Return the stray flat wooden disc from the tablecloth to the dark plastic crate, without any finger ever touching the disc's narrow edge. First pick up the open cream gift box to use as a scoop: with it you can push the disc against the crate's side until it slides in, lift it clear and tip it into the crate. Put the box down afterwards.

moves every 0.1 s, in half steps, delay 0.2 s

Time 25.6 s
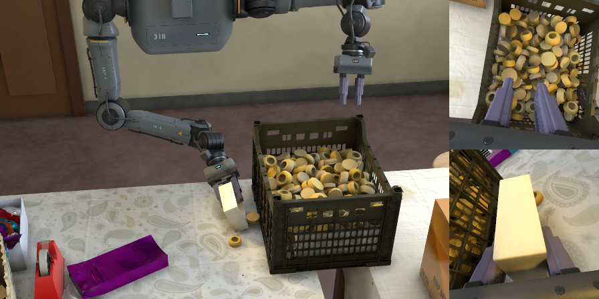C534 R504806634531544416410542488046e409770707 L586728644494588454401490493030e613685742

R496504502505500475500
R498504503506500480500
R501502503505500486500
R502502501502498497500
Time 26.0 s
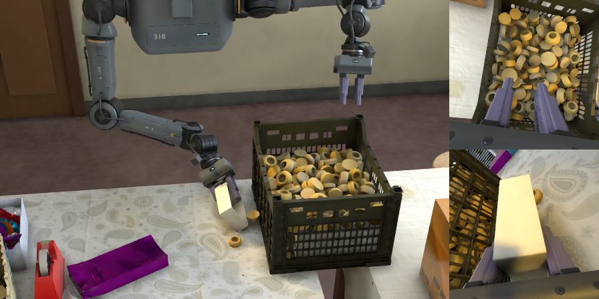C534 R503807634538540417419558490046e403771709 L586728644494588454401490493030e613685742

R503502502502498508500
R506502502499496519500
R507502500498494525500
R507502500496494527500
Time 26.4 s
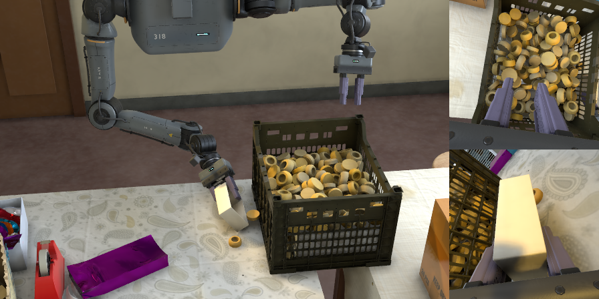C534 R503806634537541417416554489046e404770708 L586728644494588454401490493030e613685742

R508502498498494528500
R508502498497492529500
R508504498495492528500
R508504498495492528500
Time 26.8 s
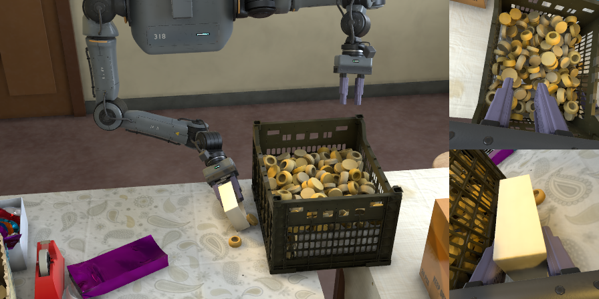C534 R505806634532545417408534483046e409770705 L586728644494588454401490493030e613685742

R508504498496492527500
R508506498496492527500
R508506498495492525500
R508506498496494519500
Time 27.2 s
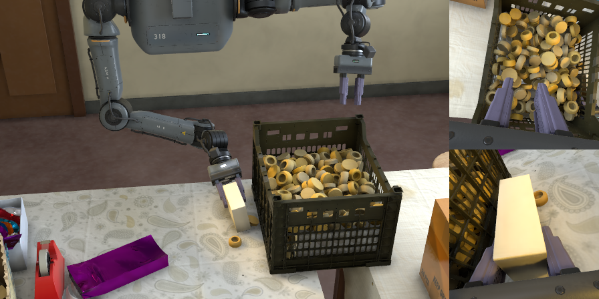C534 R507807634527547416404513476046e414768702 L586728644494588454401490493030e613685742

R506504499499496512500
R503502499501498506500
R503502499
hold
